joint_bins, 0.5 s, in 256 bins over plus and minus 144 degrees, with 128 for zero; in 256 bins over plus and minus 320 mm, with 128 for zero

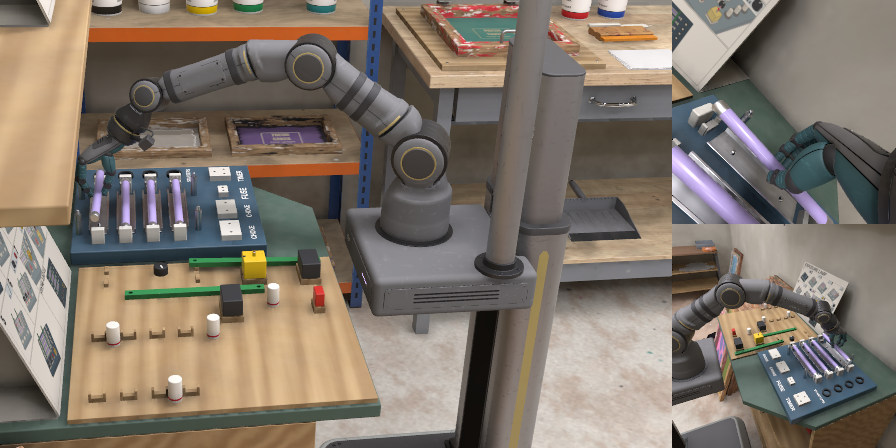R joints 20 47 5 66 13 32 -27, 656 -135 83, 0 0 -100, 100 0 0, 11, tips 13 28 105, 18 52 105, 3 52 105. Torso joints 524. Base. Camera 558 1709 969, -18 -87 -46, -98 17 5

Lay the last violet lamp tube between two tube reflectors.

129 130 129 130 128 125 125 0 128 128 128 128 128 128 128 128 128 128 128 128 128
